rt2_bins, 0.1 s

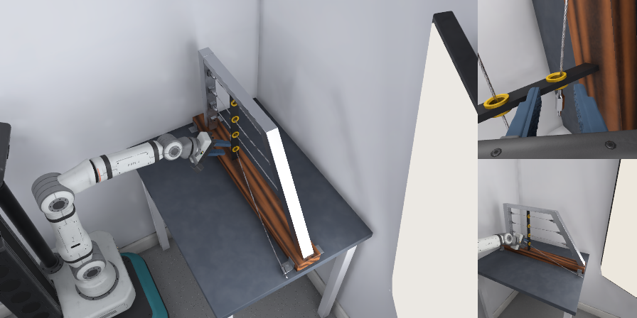R 637 31 124, 87 -1 -50, -49 12 -86, 34. Base. Camera 194 -910 1322, 30 56 -77, 88 -48 -1

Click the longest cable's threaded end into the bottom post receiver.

0 128 134 128 133 128 124 175 128 128 128
